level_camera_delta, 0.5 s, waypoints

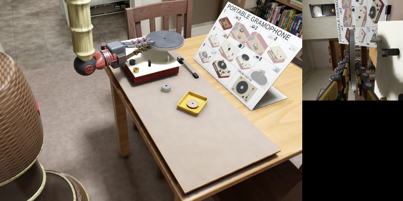R -10 496 935, 84 -2 54, 2 100 1, 12. Base. Camera 658, 0 65 76, 100 0 0

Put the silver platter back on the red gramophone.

R422503553502512499488 B500500500
